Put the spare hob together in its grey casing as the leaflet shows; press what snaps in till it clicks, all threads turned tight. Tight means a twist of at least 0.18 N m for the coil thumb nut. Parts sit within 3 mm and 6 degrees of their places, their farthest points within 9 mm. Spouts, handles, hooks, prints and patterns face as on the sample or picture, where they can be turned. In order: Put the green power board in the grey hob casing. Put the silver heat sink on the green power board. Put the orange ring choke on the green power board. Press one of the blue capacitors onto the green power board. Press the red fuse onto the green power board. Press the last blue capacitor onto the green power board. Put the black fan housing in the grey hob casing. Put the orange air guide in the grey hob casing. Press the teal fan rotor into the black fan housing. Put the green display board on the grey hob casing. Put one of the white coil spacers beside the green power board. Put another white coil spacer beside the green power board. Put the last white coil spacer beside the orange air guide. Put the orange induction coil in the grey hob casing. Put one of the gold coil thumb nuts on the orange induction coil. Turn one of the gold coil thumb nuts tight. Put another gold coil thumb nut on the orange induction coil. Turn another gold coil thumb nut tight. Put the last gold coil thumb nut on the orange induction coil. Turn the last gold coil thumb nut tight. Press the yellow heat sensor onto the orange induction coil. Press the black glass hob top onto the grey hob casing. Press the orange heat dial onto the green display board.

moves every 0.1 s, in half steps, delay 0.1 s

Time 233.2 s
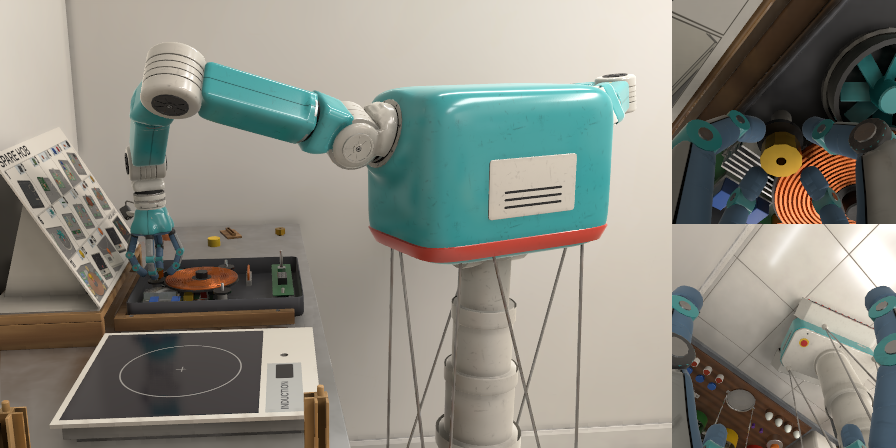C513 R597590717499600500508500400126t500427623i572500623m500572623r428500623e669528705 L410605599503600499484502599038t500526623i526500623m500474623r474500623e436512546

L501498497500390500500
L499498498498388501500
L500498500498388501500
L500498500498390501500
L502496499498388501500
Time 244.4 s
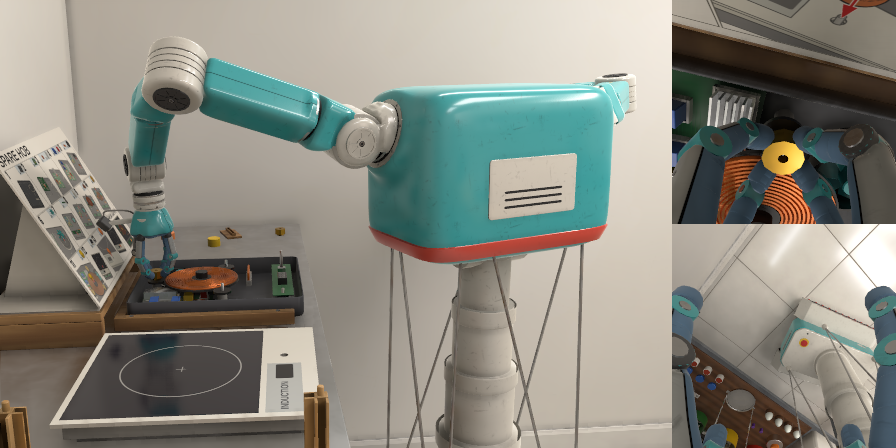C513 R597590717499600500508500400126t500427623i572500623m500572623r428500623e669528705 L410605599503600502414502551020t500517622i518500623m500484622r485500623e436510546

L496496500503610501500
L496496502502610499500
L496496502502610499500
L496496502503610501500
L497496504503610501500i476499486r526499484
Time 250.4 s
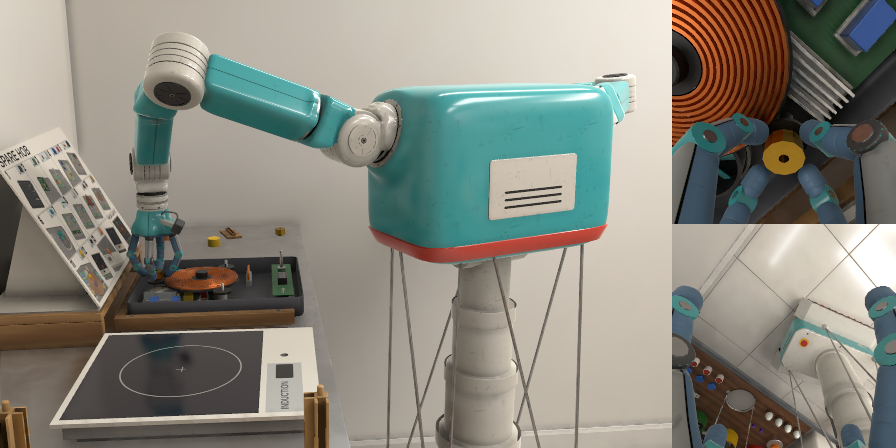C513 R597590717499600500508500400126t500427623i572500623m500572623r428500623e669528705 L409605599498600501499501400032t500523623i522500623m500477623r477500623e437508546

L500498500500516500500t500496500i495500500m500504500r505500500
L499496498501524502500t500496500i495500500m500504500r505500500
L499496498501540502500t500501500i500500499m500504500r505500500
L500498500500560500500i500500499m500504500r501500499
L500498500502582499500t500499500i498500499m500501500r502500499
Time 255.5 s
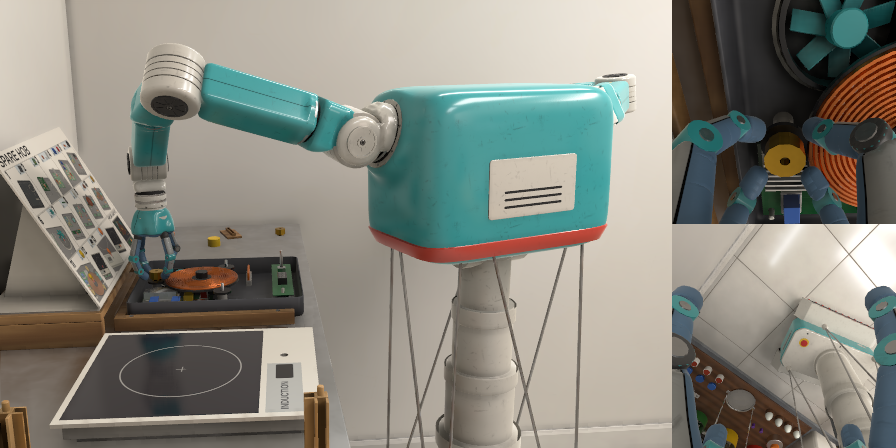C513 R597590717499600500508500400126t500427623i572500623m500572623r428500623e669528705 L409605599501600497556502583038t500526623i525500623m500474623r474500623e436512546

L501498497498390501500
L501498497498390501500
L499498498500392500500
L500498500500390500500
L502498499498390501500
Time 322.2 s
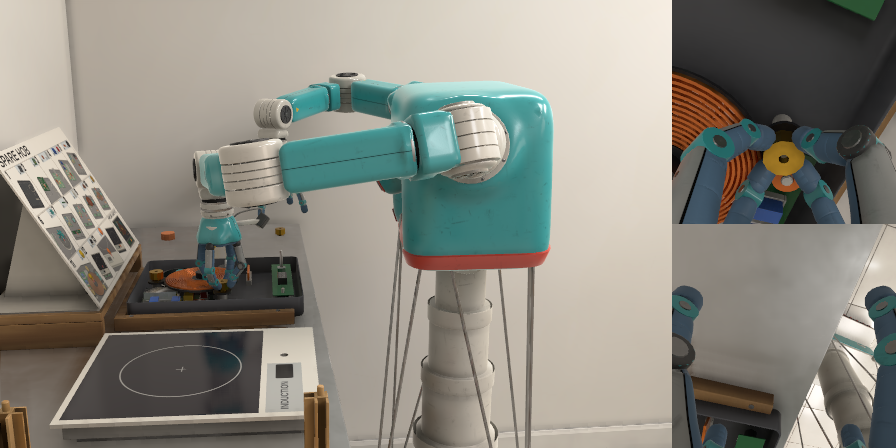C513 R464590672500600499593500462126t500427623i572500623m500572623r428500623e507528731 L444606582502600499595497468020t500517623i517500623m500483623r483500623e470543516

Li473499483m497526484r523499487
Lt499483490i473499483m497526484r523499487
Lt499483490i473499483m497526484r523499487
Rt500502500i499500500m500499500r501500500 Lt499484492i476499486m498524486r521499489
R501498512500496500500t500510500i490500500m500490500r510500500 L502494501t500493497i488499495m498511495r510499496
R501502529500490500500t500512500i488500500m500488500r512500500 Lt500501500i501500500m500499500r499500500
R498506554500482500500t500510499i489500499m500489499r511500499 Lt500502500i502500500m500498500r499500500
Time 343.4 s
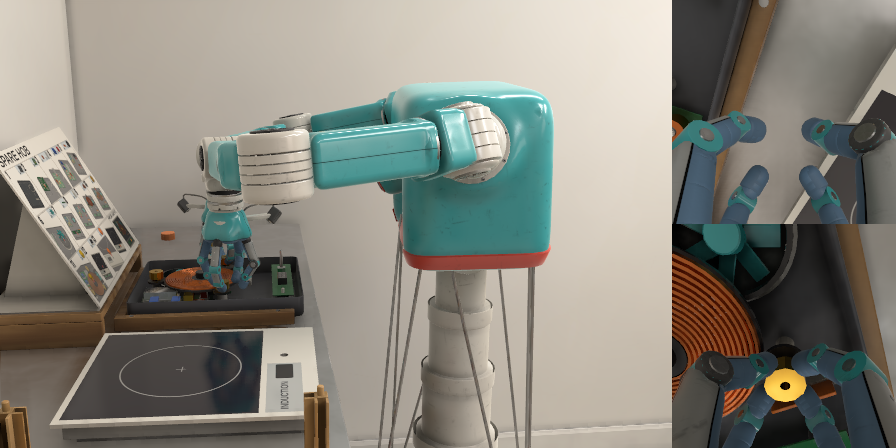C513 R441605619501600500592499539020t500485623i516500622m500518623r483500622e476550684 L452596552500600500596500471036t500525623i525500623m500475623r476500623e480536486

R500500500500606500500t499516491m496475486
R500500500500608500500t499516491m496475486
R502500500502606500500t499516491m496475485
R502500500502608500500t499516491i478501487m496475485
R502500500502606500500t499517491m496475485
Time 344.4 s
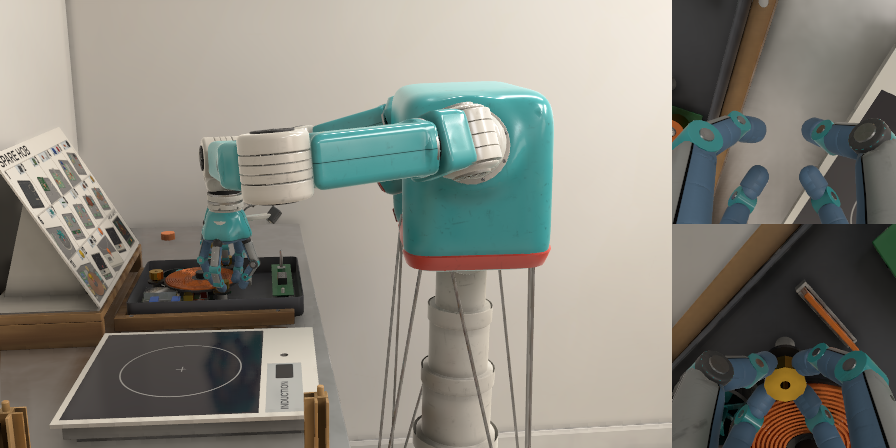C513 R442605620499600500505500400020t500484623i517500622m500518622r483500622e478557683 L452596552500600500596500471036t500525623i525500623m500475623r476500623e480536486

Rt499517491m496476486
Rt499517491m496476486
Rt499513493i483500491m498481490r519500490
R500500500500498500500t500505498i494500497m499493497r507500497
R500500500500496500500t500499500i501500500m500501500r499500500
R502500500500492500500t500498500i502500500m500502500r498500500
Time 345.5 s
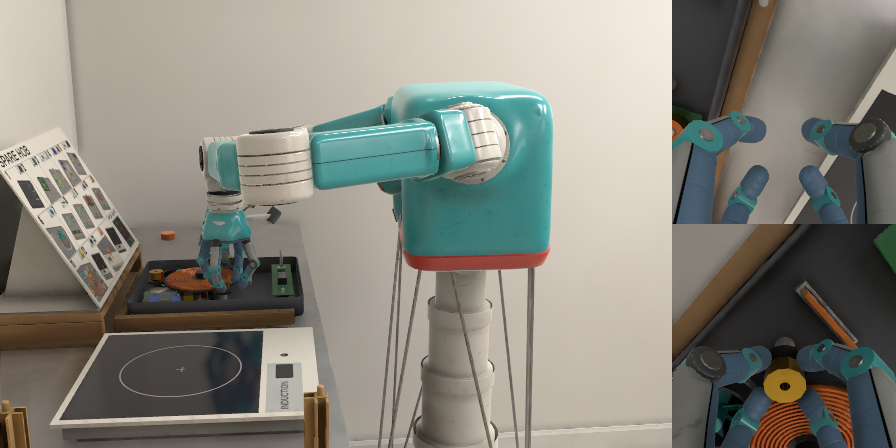C513 R442605620499600499519499402032t500478623i522500622m500523623r478500622e477557684 L452596552500600500596500471036t500525623i525500623m500475623r476500623e480536486

R500496500500392500500m500501500
R500496500500388500500i501500500
R502496501498388500500
R502496500498388500500
R502498500498390500500
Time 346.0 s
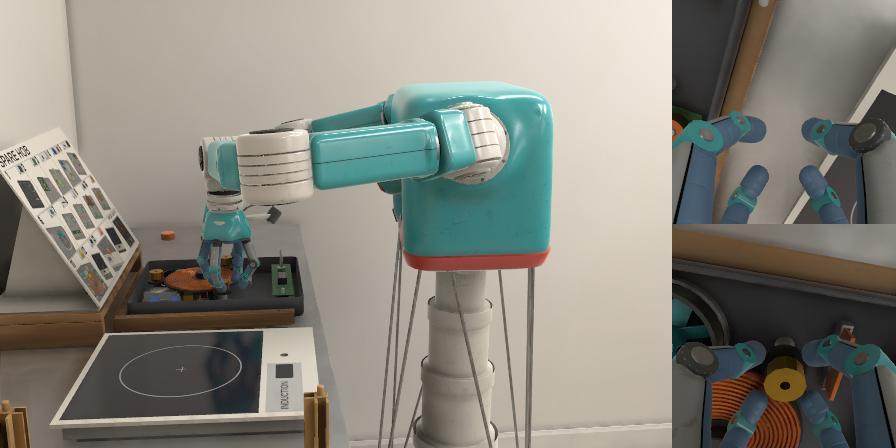C513 R441605620500600499592499460038t500474623i525500623m500525623r475500623e476553684 L452596552500600500596500471036t500525623i525500623m500475623r476500623e480536486

R502498500498388500500
R502496500498388500500
R502496500500388500500
R500496500500388500500
R500496500498388500500
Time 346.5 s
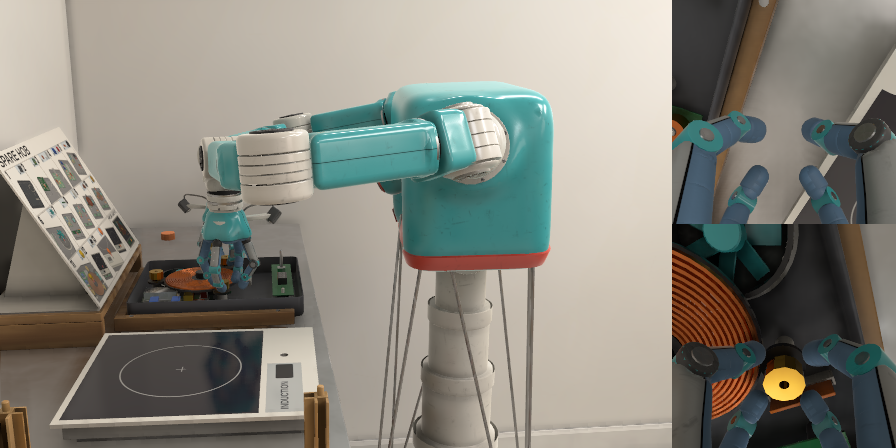C513 R442605620501600500582499558038t500474623i526500623m500526623r475500623e475549684 L452596552500600500596500471036t500525623i525500623m500475623r476500623e480536486

R500498500498388500500
R502498500500390500500
R502496500500390500500
R502496500498388500500
R502498500498388499500
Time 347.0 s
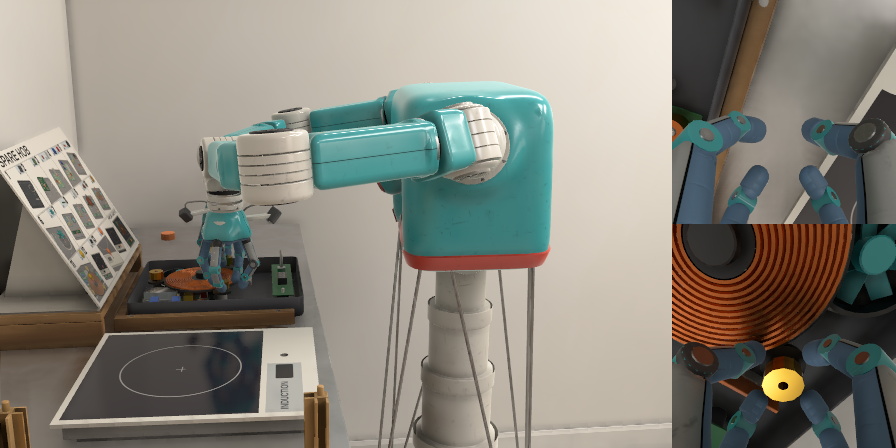C513 R441605619501600501493499600038t500474623i526500623m500526623r475500623e475546683 L452596552500600500596500471036t500525623i525500623m500475623r476500623e480536486

R502496500498388500500
R502496500498388500500
R502496500500390500500
R502498500500388500500
R502498500498390500500
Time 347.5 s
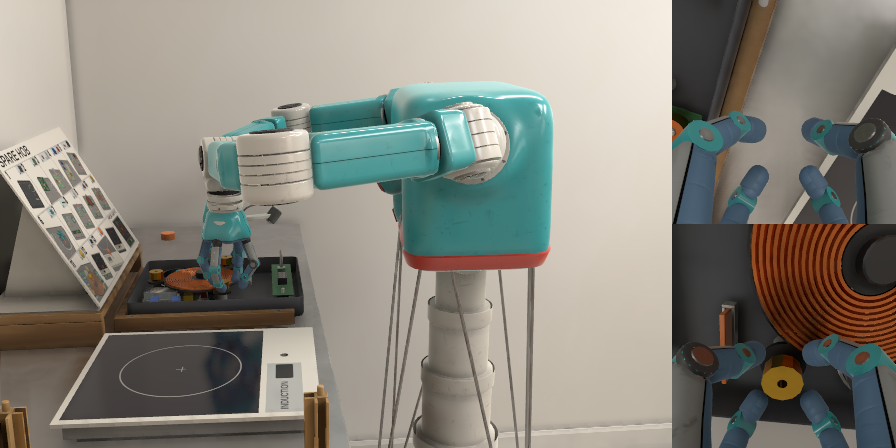C513 R441605620500600501411499545038t500474623i526500623m500526623r475500623e474544684 L452596552500600500596500471036t500525623i525500623m500475623r476500623e480536486

R502498500498388500500
R502496500500388500500
R502496500500388500500
R500496500498396500500
R500498502500434500500
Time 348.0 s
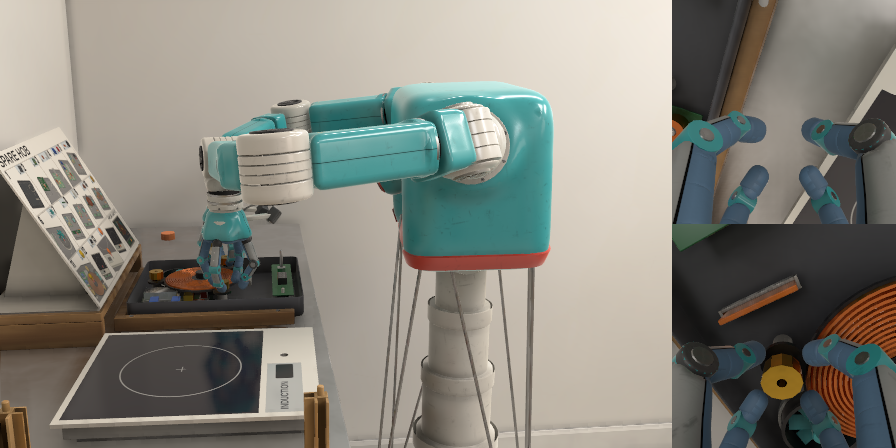C513 R441605619499600501416499446038t500474623i526500623m500526623r475500623e474542684 L452596552500600500596500471036t500525623i525500623m500475623r476500623e480536486

R502498501
R502496500500496500500
R502496500
hold
Rt500505500i496500500m500496500r504500500
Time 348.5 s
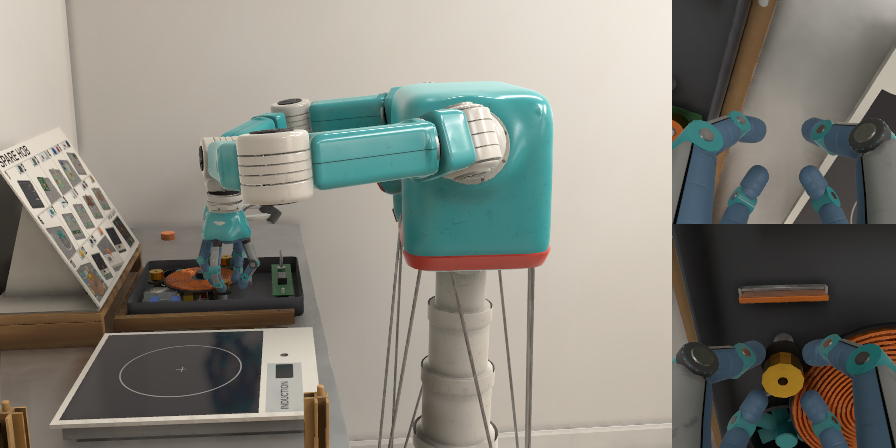C513 R441605619499600500435499424038t500474623i526500623m500526623r475500623e474541684 L452596552500600500596500471036t500525623i525500623m500475623r476500623e480536486

R502498500500502500500i495500500r505500500
R502498500500506500500t500505500i495500500m500496500r505500500
R502498500500508500500t500505500i495500500m500496500r505500500
R502496500500510500500t500505500i495500500m500496500r505500500
R502496500500514500500t500500499i495500500m500496500r505500500
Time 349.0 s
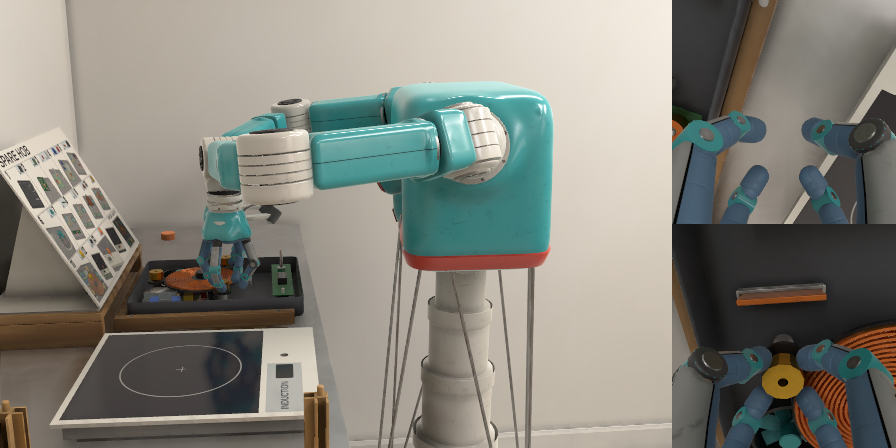C513 R441605619499600500432499427027t500480624i520500623m500521623r480500623e474541684 L452596552500600500596500471036t500525623i525500623m500475623r476500623e480536486

R502496500500522500500i499500500m500495500r506500500
R502498500500540500500t500500499m500495500r501500499
R502498500500560500500i497500499m500499500r503500499e502514500
R502498500502582500500t500508497i487500494m500491495r513500494
R502498500502600500500t500514493i478500488m500482489r522500488
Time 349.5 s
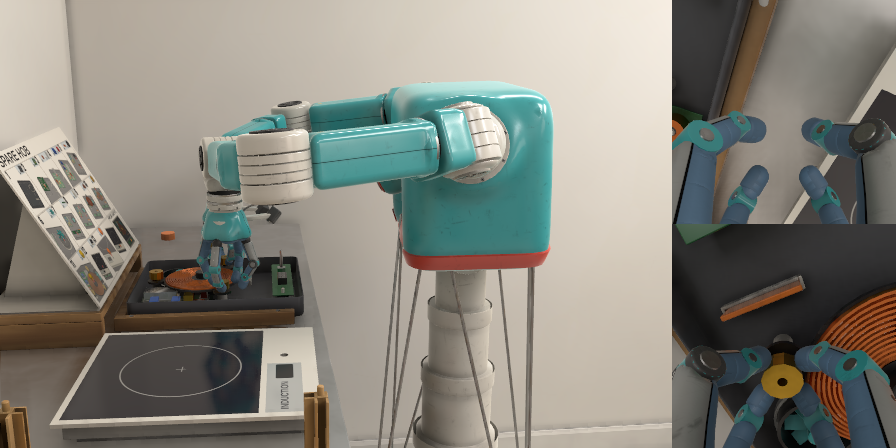C513 R441605619499600500410500457024t500480623i519500624m500517624r482500624e474543684 L452596552500600500596500471036t500525623i525500623m500475623r476500623e480536486

R502498500502608500500t500516492i476500486m500479487r525500485
R502496500500608502500t500512494i481500490m500484491r521500488
R502496500500610502500r520500489
R501496498500610500500t500512494i480500490m500483491r522500488
R501496498502608500500t500512495i481500491m500484492r521500489
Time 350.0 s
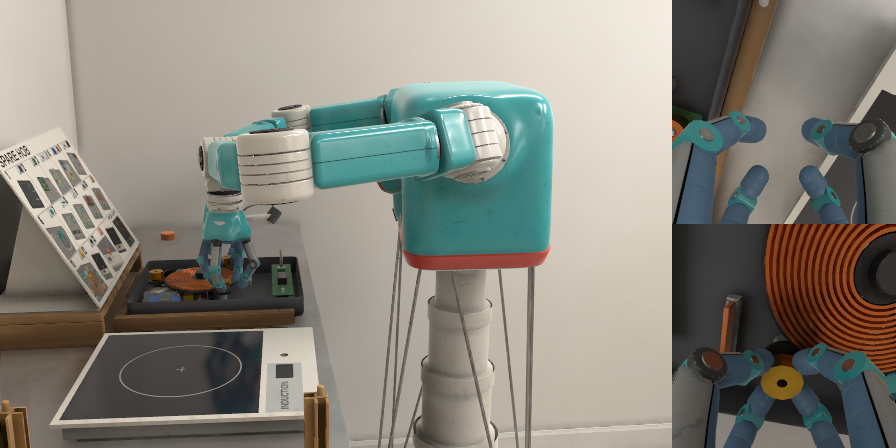C513 R441605620500600501415500552021t500481622i517500623m500516622r483500623e475545684 L452596552500600500596500471036t500525623i525500623m500475623r476500623e480536486

R501496498502610501500t500513494i479500489m500482490r523500487
R501496498500610502500t500515493i477500487m500479488r526500485
R501496498500610502500t500516492i475500485m500477486r528500483
R501496498500608500500
R499496496500610500500
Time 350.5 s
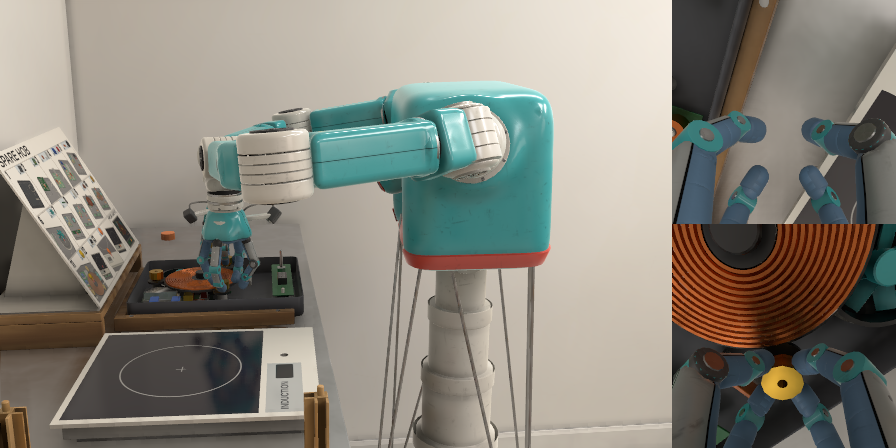C513 R442605620501600501499499600020t500482622i517500623m500516622r483500623e475547684 L452596552500600500596500471036t500525623i525500623m500475623r476500623e480536486

R499496496500610500500
R500496498502610501500
R500496498502608501500
R500496498502610501500
R498496499500610500500e504518499
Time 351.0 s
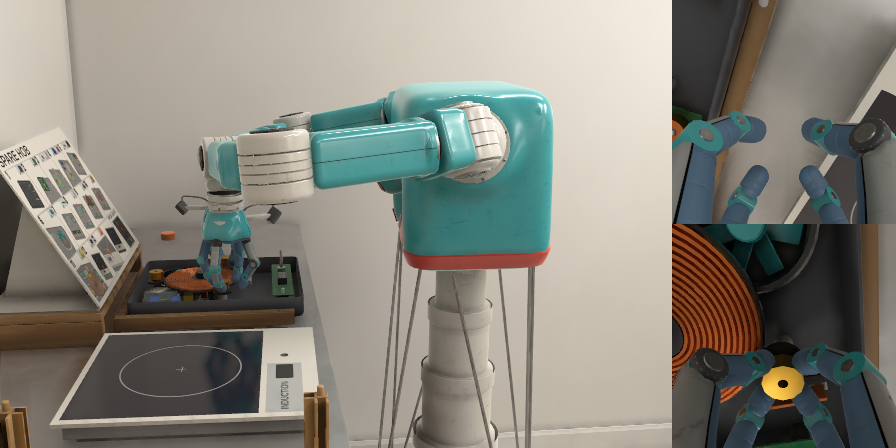C513 R442605620501600500584499555020t500482622i517500623m500516622r483500623e476549684 L452596552500600500596500471036t500525623i525500623m500475623r476500623e480536486

R498496499500610500500
R498496499502610501500
R498496499502610501500
R498498500502610501500
R498498500502610500500
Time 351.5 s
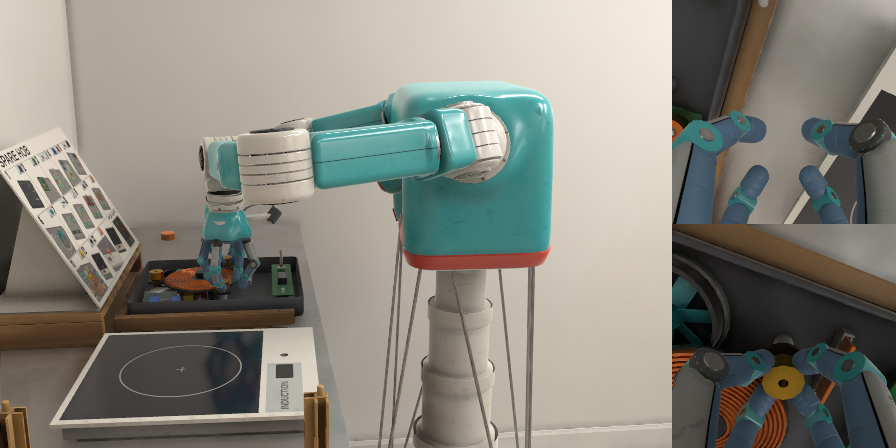C513 R442605619500600499590499457020t500482622i517500623m500516622r484500623e476553684 L452596552500600500596500471036t500525623i525500623m500475623r476500623e480536486

R498496500500608500500t500516491i474501484r527501483
R498498500500610502500
R500498502502610501500
R500498502502602500500i474501484r527501482
R500498502502564500500t500513493i478501487m499481489r524501486
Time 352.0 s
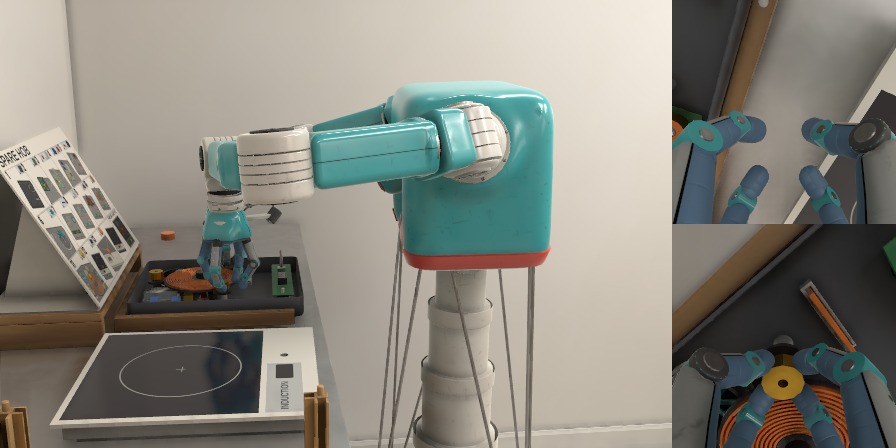C513 R442605619499600499513499401020t500482622i517500623m500516622r484500623e477557683 L452596552500600500596500471036t500525623i525500623m500475623r476500623e480536486

Rt500511495i481502490m499484492r520502489
R500498502500504500500t500512494i480502489m499483491r522502488
Rt500514493i477502487m499481490r524502486
Rt500511494i481501490m499484492r520501489
R500498502500498500500t500504498i493500497m500494497r507500497
R500498502500496500500t500499500i501500500m500501500r499500500
R500498502500492500500t500498500i502500500m500502500r498500500
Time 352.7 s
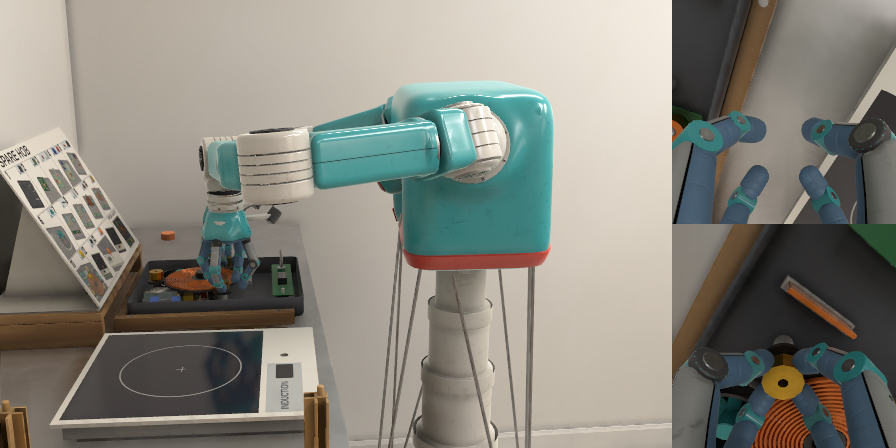C513 R441605619499600499494499400021t500481622i518500623m500516623r483500623e478558683 L452596552500600500596500471036t500525623i525500623m500475623r476500623e480536486

R500498502500484500500t500497500i503500500m500503500r497500500
R502498500500468500500t500496500i503500500m500504500r496500500
R502496500498450500500t500495501i507500500m500507500r493500500
R502496500498422500500i505500499
R502496500498400500500t500498500
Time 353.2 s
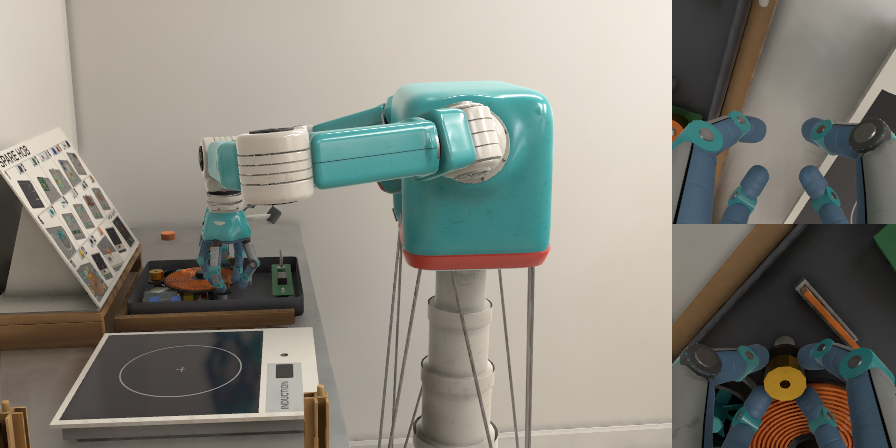C513 R441605619500600499518499402032t500477623i523500624m500522623r478500624e477557683 L452596552500600500596500471036t500525623i525500623m500475623r476500623e480536486

R502496500498392500500t500499500i501500500
R502496500498390500500
R502498500500388500500
R502496500498388500500
R502496500498388500500
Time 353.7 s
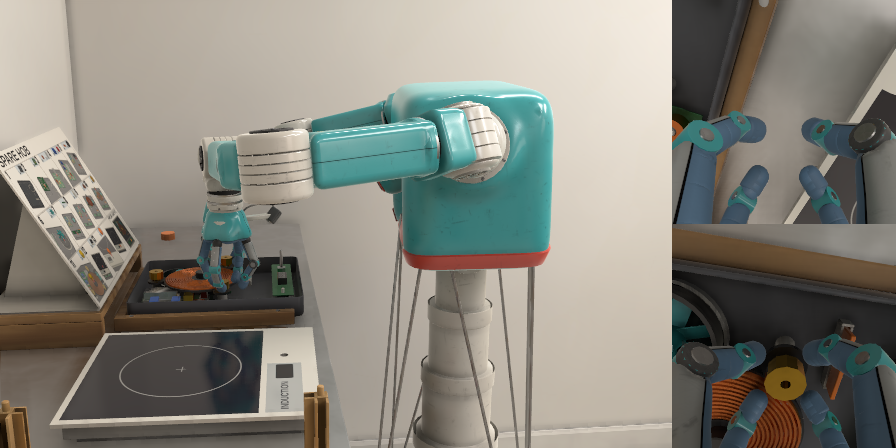C513 R441605619500600499591499459038t500474623i526500623m500526623r474500624e476552684 L452596552500600500596500471036t500525623i525500623m500475623r476500623e480536486

R502496500498388500500
R502498500498388500500
R500498500498390500500e498496499
R500498500498388500500
R502496500500390500500
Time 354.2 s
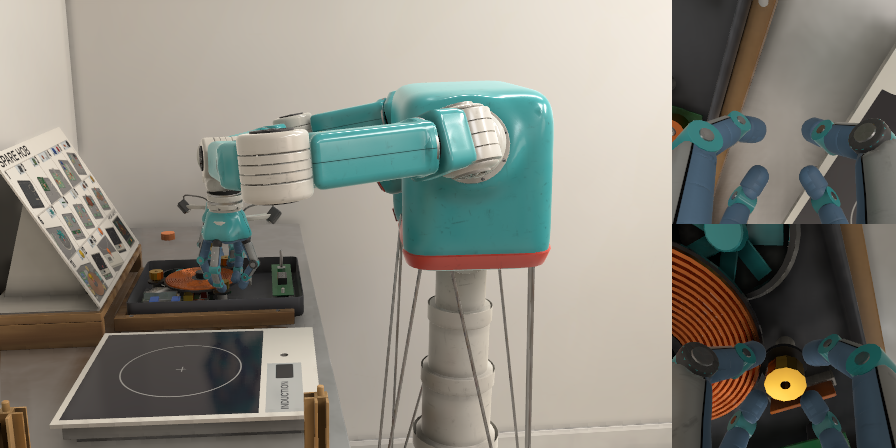C513 R441605619501600499581499558038t500474623i526500623m500526623r474500624e476549684 L452596552500600500596500471036t500525623i525500623m500475623r476500623e480536486

R502494500498388500500
R502496500498388500500
R502498501498388500500
R502498500498390500500
R502498500498388500500
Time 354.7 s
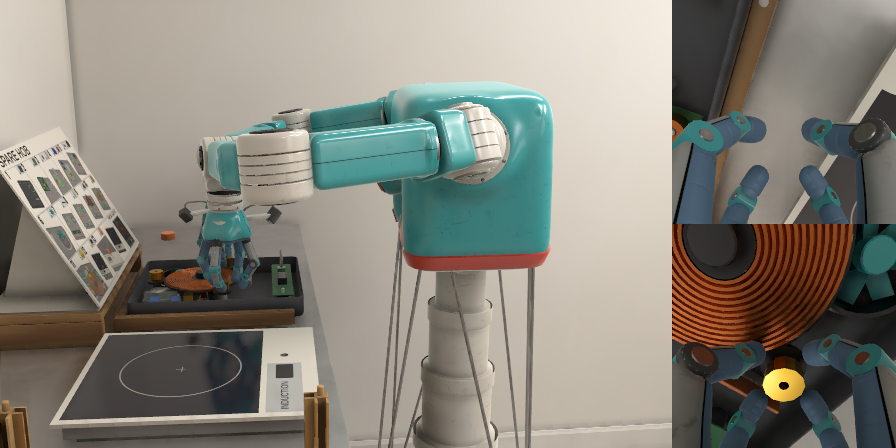C513 R441605619501600500493500600038t500474623i526500623m500526623r474500624e475547684 L452596552500600500596500471036t500525623i525500623m500475623r476500623e480536486

R502496500500388500500
R500496500500388500500
R502496500498388500500
R502498501498388500500
R502498500498388500500
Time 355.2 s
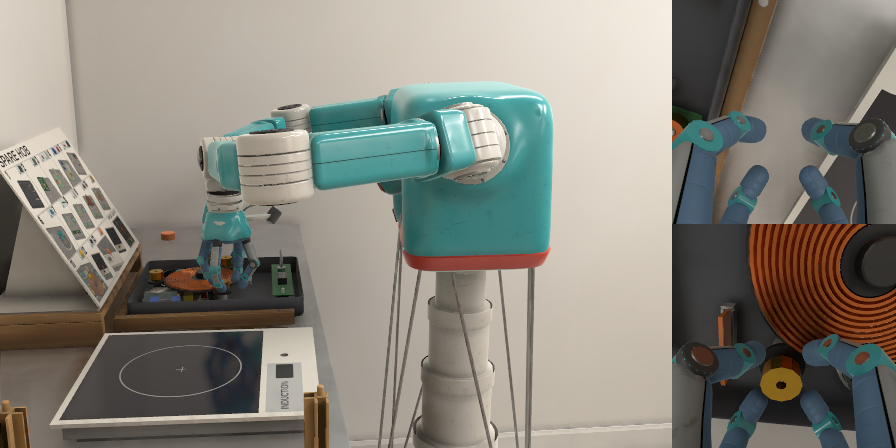C513 R441605619500600501411500545038t500474623i526500623m500526623r474500624e474544683 L452596552500600500596500471036t500525623i525500623m500475623r476500623e480536486

R502496500500390500500
R502496500500388500500
R502498500498388500500
R502498500498398500500
R502496500500434500500
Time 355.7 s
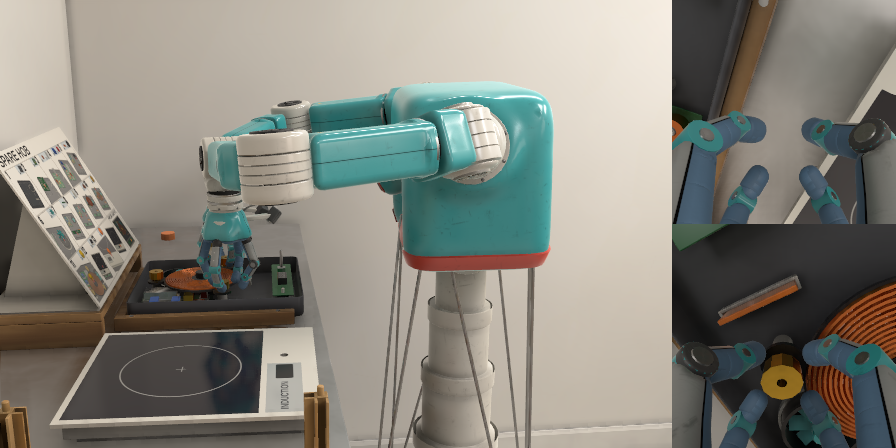C513 R441605619499600500415499447038t500474623i526500623m500526623r474500624e474542684 L452596552500600500596500471036t500525623i525500623m500475623r476500623e480536486

R500496500500474500500
hold
R502498501
Rt500504500i495500500m500496500r505500499
R502496500500504500500t500505500r506500499
